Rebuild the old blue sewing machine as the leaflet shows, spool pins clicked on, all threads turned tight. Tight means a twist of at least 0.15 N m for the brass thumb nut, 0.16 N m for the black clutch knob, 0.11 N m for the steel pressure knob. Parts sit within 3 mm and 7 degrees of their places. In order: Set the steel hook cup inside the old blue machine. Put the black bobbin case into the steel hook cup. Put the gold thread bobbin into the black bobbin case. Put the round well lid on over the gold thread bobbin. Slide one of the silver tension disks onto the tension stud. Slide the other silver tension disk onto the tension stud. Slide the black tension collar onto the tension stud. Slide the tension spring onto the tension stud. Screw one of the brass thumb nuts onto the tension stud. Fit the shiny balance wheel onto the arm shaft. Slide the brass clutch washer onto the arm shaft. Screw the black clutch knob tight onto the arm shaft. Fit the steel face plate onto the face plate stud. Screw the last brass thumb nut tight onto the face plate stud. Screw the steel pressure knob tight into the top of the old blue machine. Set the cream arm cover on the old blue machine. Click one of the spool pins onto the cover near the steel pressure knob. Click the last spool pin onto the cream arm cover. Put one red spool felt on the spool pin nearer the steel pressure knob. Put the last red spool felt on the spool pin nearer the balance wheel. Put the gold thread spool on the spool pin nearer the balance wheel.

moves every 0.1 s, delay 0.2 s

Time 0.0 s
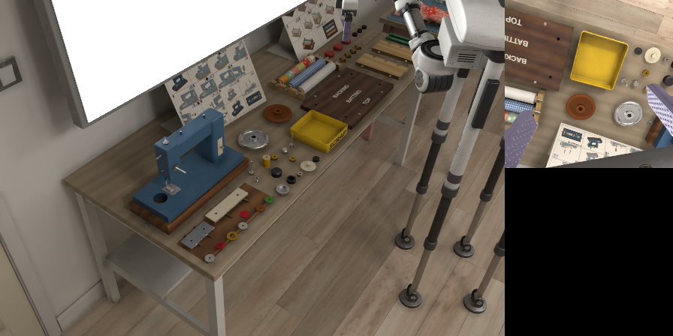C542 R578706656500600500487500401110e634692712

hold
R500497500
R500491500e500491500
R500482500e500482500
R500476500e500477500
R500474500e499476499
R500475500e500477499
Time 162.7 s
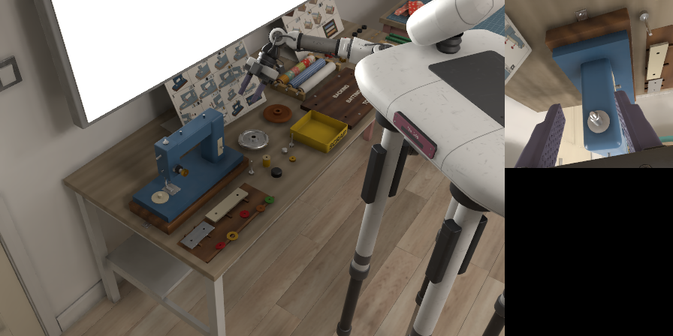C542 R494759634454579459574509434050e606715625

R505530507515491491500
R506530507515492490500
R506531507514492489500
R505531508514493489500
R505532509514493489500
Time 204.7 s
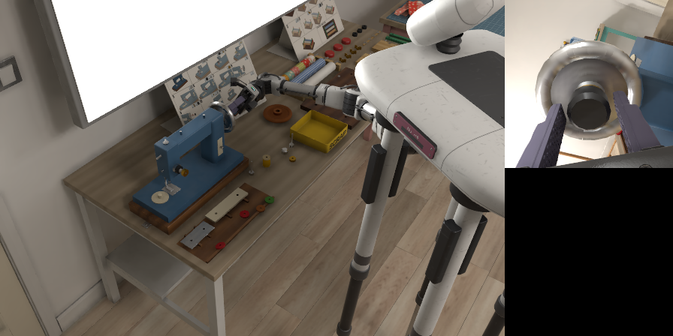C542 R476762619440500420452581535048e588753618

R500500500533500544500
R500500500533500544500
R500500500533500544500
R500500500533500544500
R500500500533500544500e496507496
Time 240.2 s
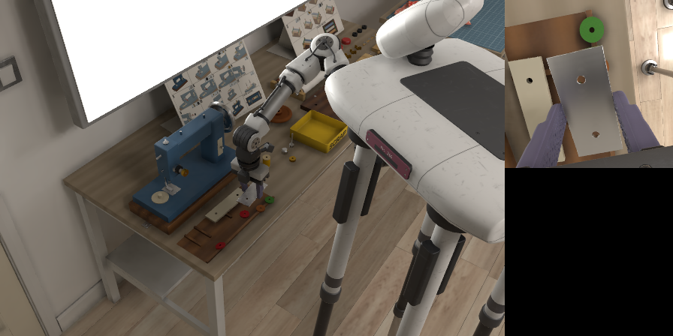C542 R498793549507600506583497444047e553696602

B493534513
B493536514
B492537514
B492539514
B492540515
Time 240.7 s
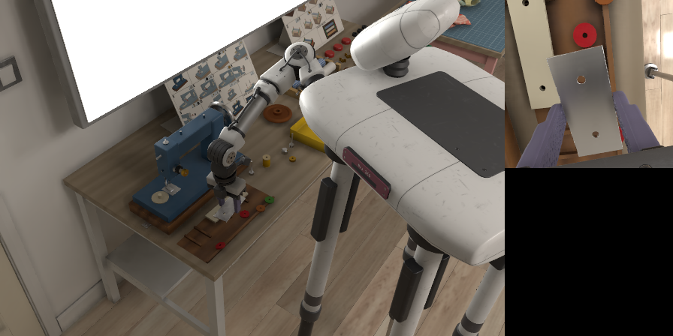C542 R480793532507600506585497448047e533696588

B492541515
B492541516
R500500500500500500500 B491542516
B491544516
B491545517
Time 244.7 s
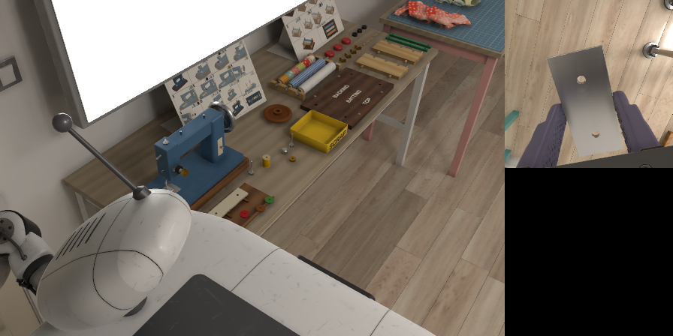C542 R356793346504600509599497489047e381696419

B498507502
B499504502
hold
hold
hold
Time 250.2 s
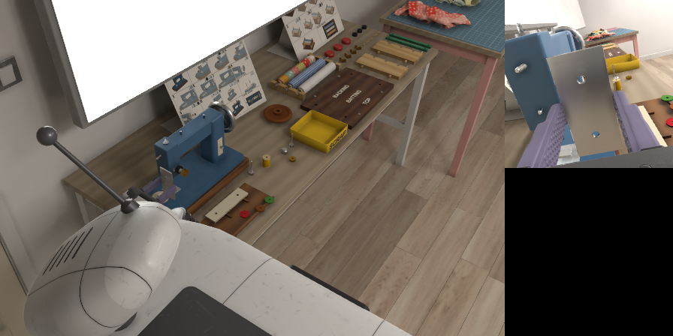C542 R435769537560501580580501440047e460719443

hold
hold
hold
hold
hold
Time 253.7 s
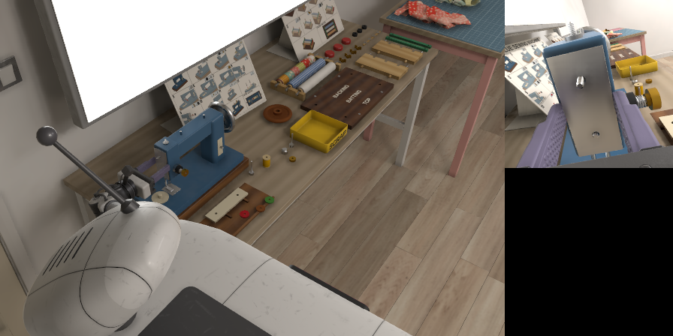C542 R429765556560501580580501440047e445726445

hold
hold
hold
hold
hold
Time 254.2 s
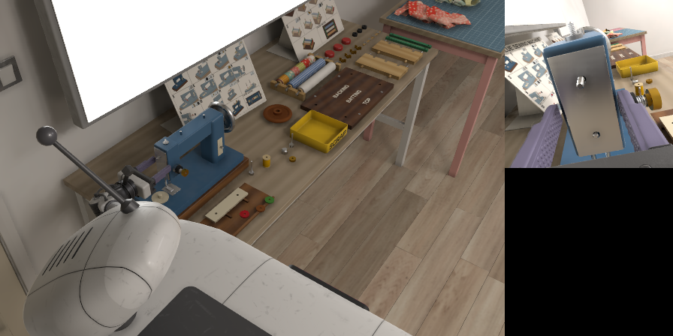C542 R429765556559501580580501441056e445726445

R496500493
R491500485499500501494
R491498477495498504500e517479500
R495496472490497507494
R501494469487497509500
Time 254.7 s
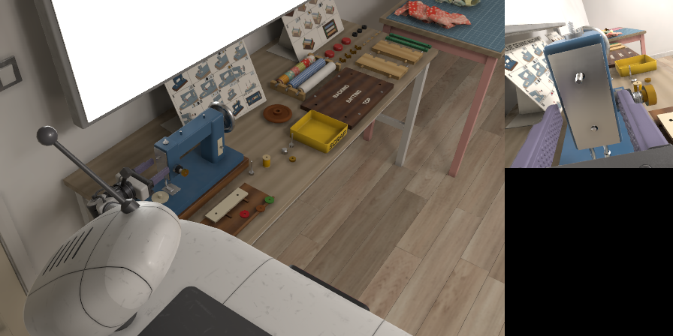C542 R427766553559502580580501441055e446725445

R503494468485497510500
R505492466484497511494
R505491464484498511500
R506491463484499510495
R506492462484499510500e530477484
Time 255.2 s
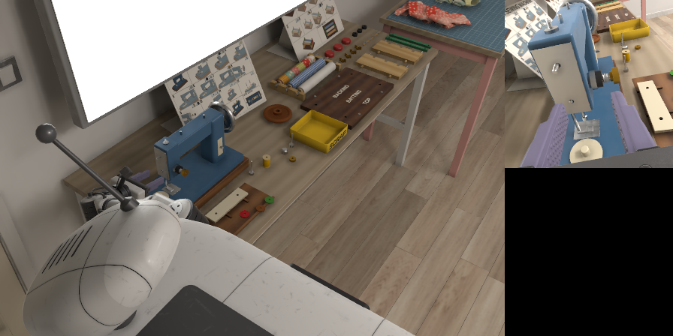C542 R427762536552529580584501446044e464709441

R506492461484499511500
R504493460483500511500
R503496461484500510500
R501499466486500509500
R501501479491501505500
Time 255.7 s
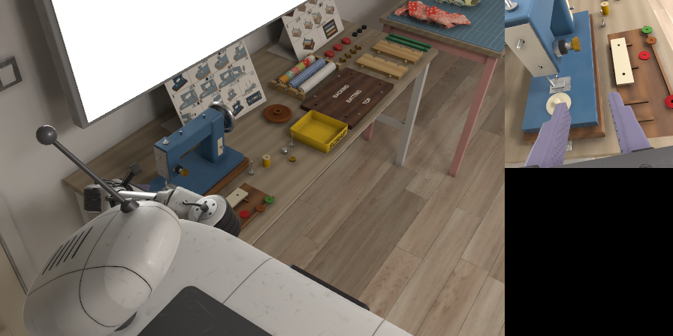C542 R430758515541560568585501447039e481699433

R500501492496501502500
hold
hold
hold
hold
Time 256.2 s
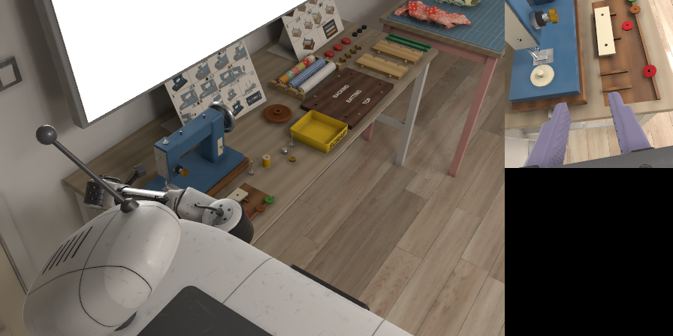C542 R430758506536572559585501447039e487697429

hold
R501501500
hold
R501500500
hold
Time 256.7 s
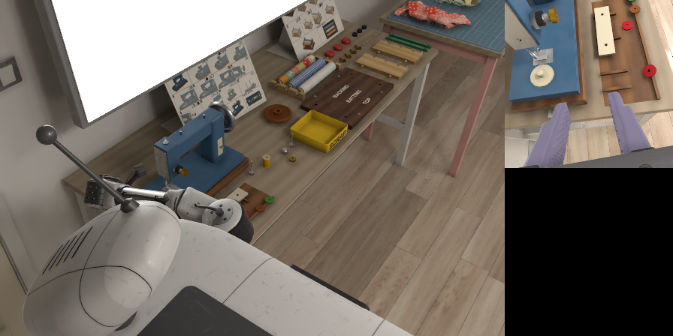C542 R430758506536572559585501447039e487698429

hold
hold
B500498499
B501495498
B502490496
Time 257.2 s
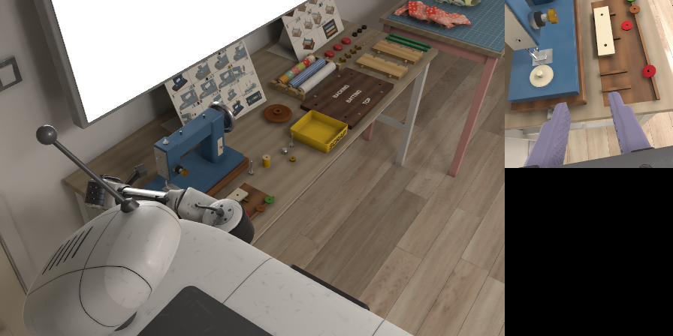C542 R430758506536572559585501447039e487698429

B502486495
B502482493
B503478491
B504474490
B504471489
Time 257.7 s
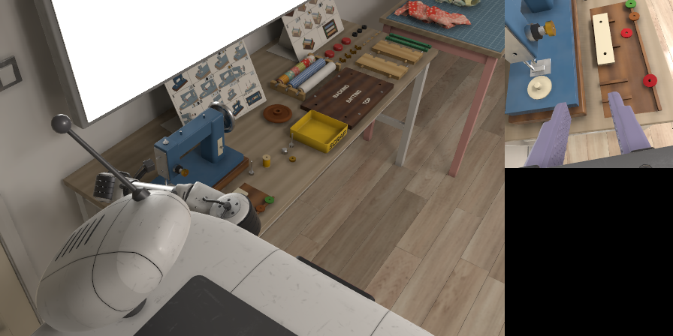C542 R436758512537572559584501445039e492698434

B504469487
B504466486
B505463485
B506461485
B506459484
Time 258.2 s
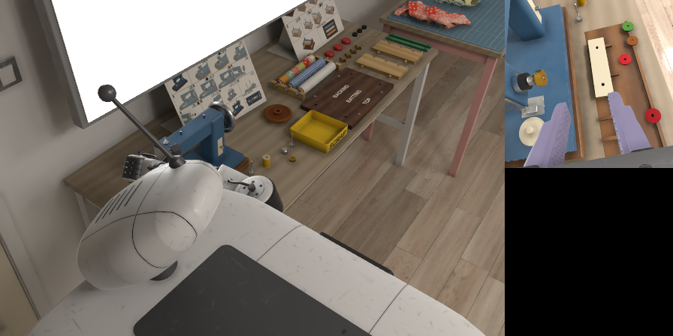C542 R452758528540572557581501442039e505698448

B506457483
B505456482
B506456482
B506456482
B506456483
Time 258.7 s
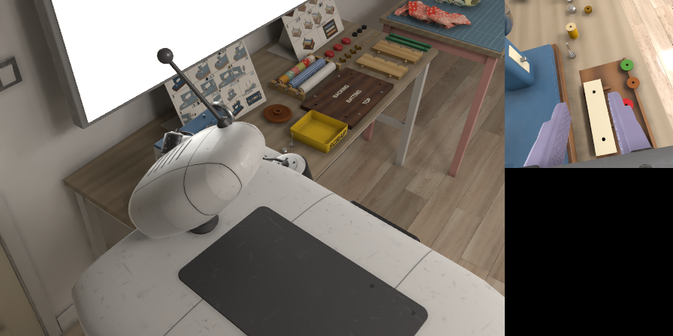C542 R476758550543572554577501437039e523698467

B506456483
B506456483
B505458483
B505460484
B505461484
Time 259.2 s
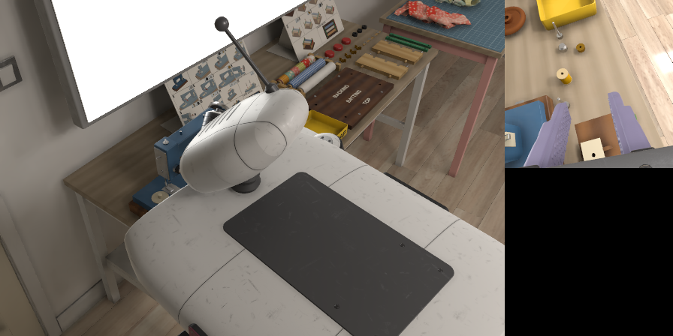C542 R503758572547572551573501432039e544698486

B505463485
B505466487
B504470488
B504473489
B503476490
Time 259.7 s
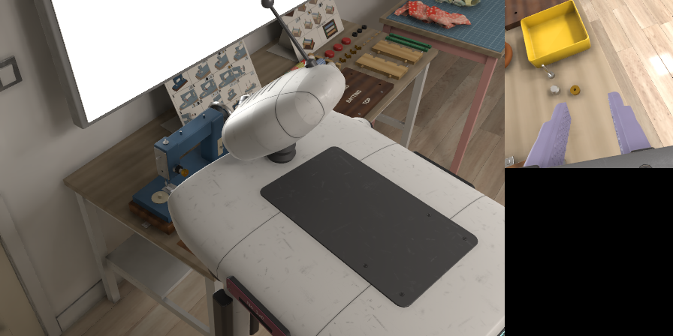C542 R527758589549572548569501428039e564698501

B503479492
B503483493
B502487495
B501492497
B500496498
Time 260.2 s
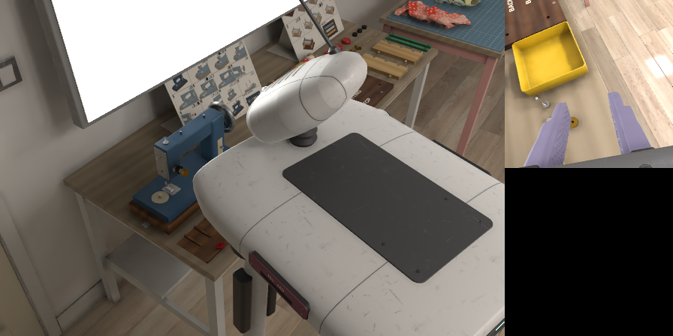C542 R542758599551572547567501425039e576698509

hold
hold
hold
hold
hold
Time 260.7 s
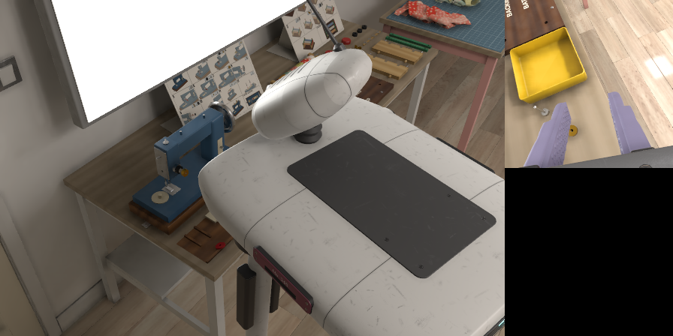C542 R545758600552572546566501425039e578698510

R495511494496500505500
R491523490491500511500
R492531498489500514500
R493535511488500514500
R493536519488500514500
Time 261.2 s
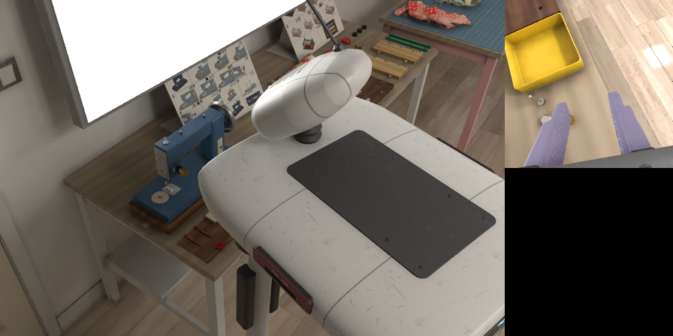C542 R543763598546578542566501425039e579701510

R492536521488501514500
R492535521488501514500e483527520
R492534521488501514500e481526521
R493533520489502514500e478526519
R493532518489502514500
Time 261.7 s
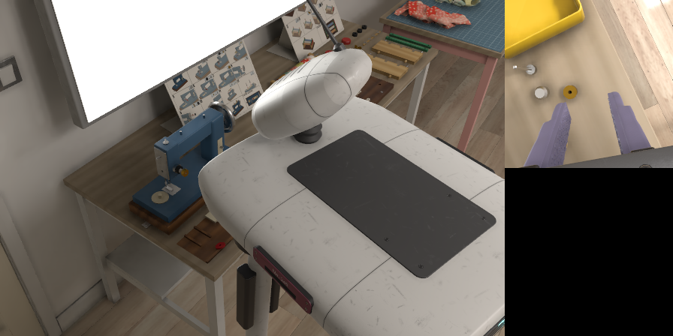C542 R539781607523595521565501424039e574716518

R494530515490502512500
R495528511492502509500
R498517506496501505500
hold
hold
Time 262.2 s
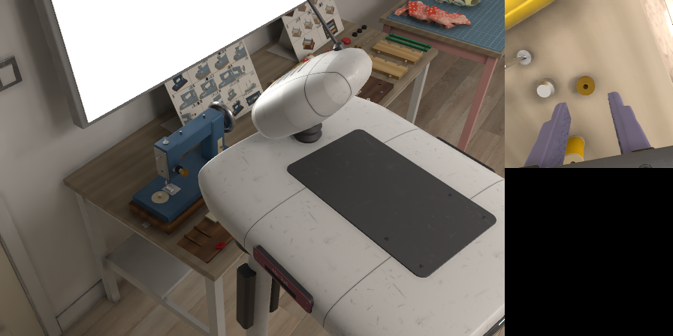C542 R536798616500600501562501421039e561730528

hold
hold
hold
hold
R500513500
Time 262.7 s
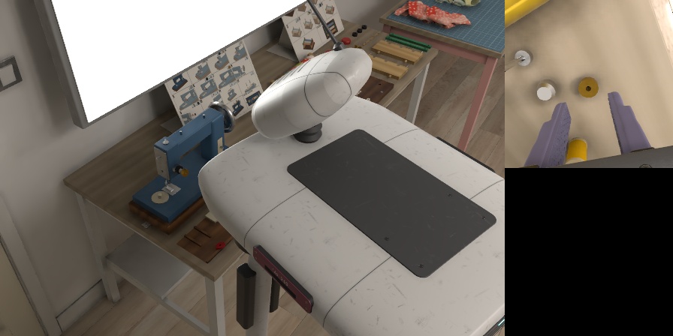C542 R536800616499600501562501421039e560731529

R500525500
R500529500
R500524500
R500518500
R500513500e497502502
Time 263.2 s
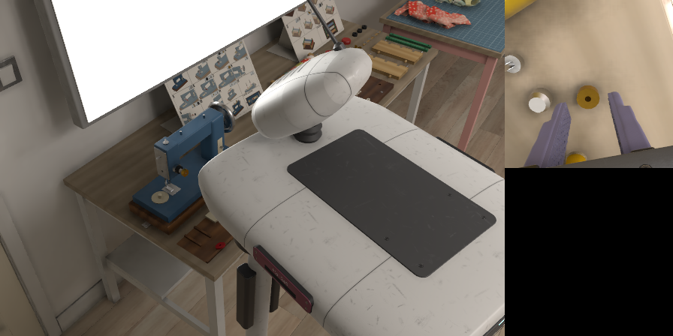C542 R536808616499600500562501421039e558735529

R500506500e499498502
R500501500
hold
R500500500500500500494
hold
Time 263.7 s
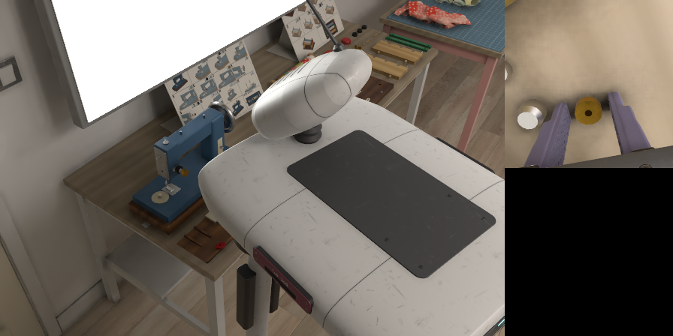C542 R536813616499600501562501421039e557737530

hold
R500500500500500500494
hold
R500500500500500500494
hold
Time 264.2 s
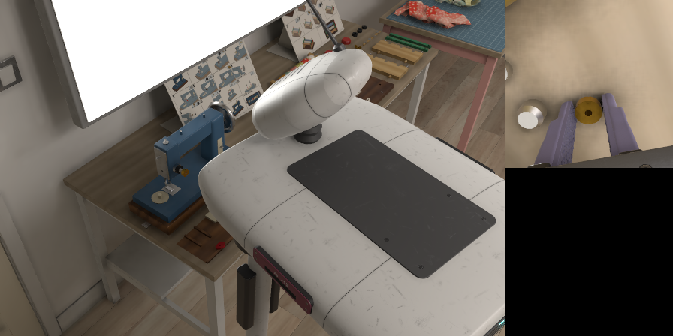C542 R536813616499600501562501421026e557737530

R500500500500500500494
hold
R500500500500500500494
hold
hold
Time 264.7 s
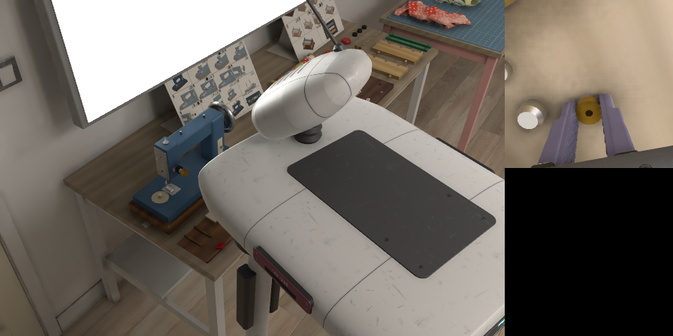C542 R536814616499600501562501421022e557737530

R500492500
R501482500500500499500
R504470500502499495500
R507460500504498491500
R510453499506497487500
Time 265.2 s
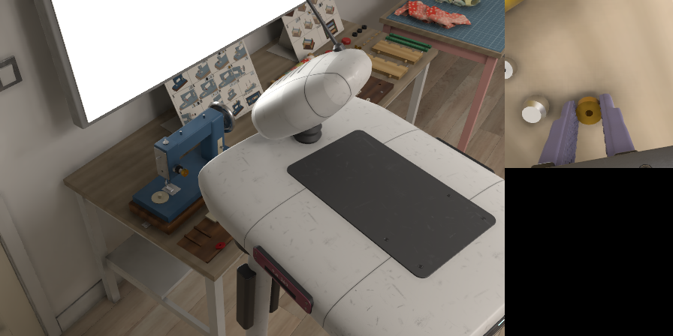C542 R536810616500600501562501421022e558735529

R512450499507497484500e513463495
R513450499506496483500e507462496
R514450498506496483500e505464496
R514450498506496483500e504464494
R515449498505496483500
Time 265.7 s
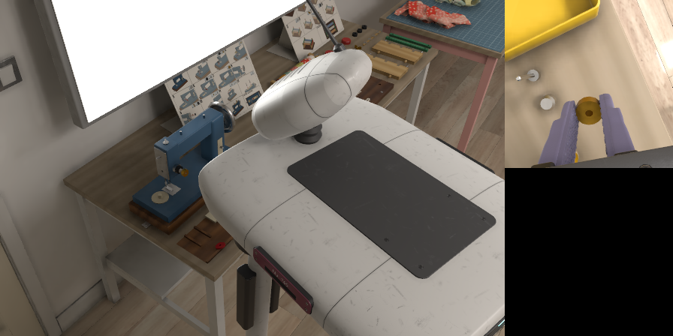C542 R541786616524596512565493425022e564719527

R515449498505496483500
R515450499505496482500
R516450499505496482500e496466493
R517450499505497483500
R519450500505497483500
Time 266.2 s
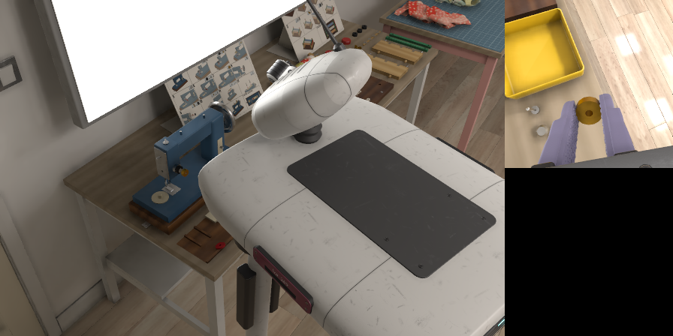C542 R549758615551582525567480428022e565701523

R521452501505497482500e502485492
R523460503505497484500e505491492
R523470503505498487500e506495493
R516483502503499492500e504498496
R506494501e502501499
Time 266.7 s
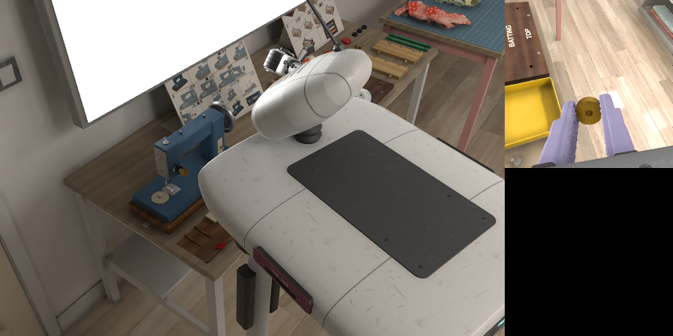C542 R560733615572560535562466430022e566689518

R501499501500500499500
R500500500
hold
B500501501
B500504503
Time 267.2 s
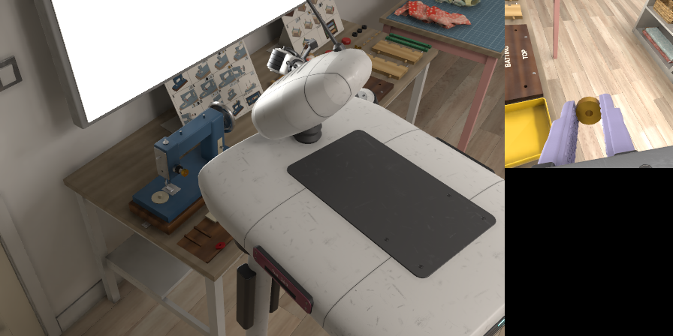C542 R564729616576553537560463429022e567688517

B500509507
B500514511
B500518515
B499522518
B499526522
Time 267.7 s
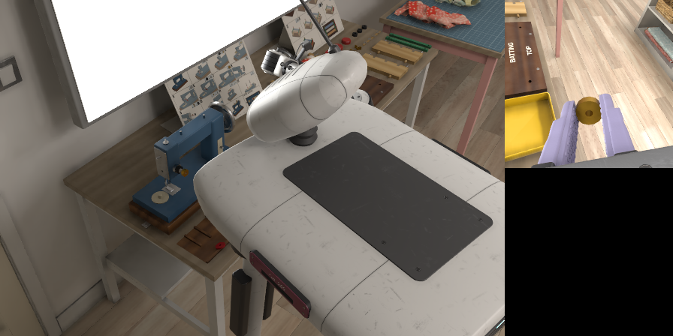C542 R555729613575553539562463431022e559688514

B499530525
B499533527
B499536529
B499538532
B499540534
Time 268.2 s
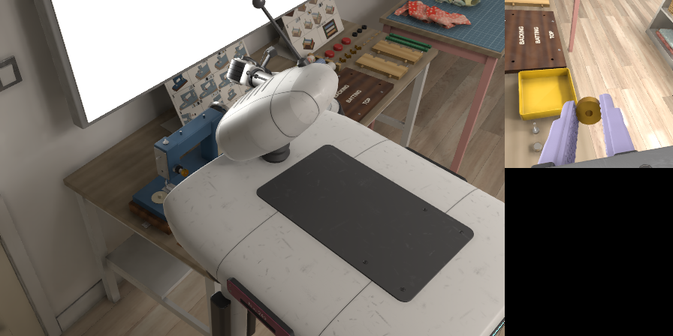C542 R528729604572553545567463436022e542688506

B499542535
B499543536
B498544536
R500500500 B498544536
B498544536
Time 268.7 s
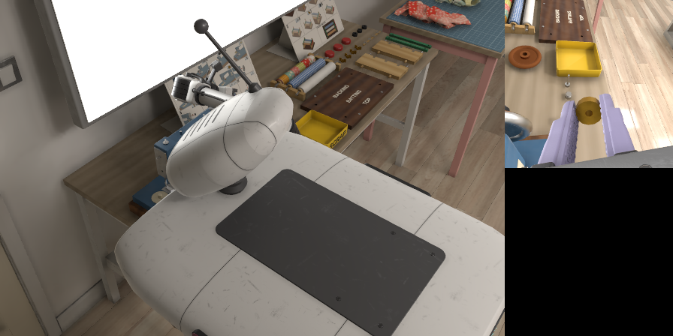C542 R487729585565553554575463445022e512688490

B499543536
B499541535
B499540533
B499538531
B499535529
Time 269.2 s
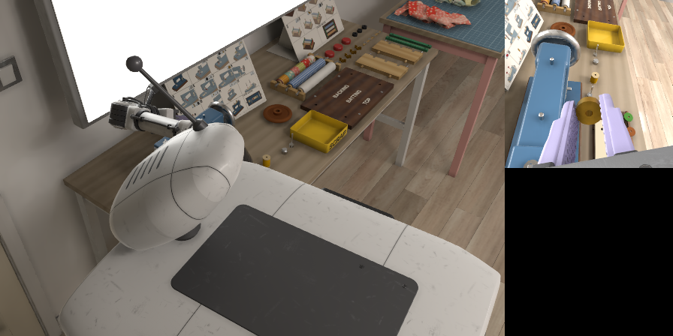C542 R445729559558553562582463455022e484688468

B499531526
B499528523
B499525521
B500521518
B500517514
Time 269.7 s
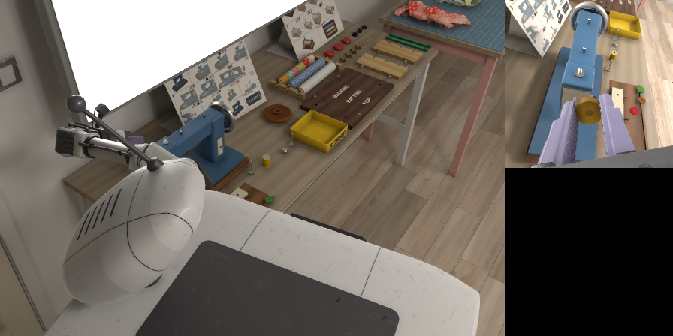C542 R416729535551553568586463464022e464688449

B500512510
B500507506
hold
hold
hold
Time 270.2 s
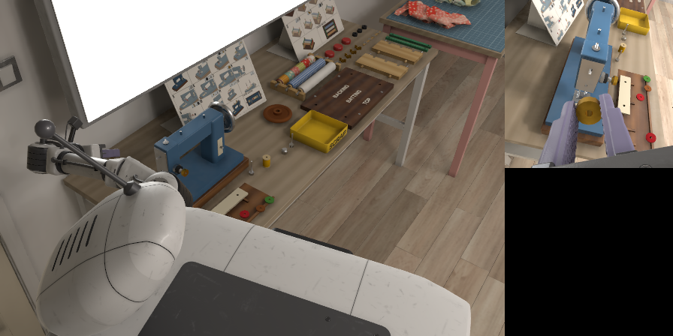C542 R404729523547553570588463468022e455688440

hold
hold
hold
hold
hold
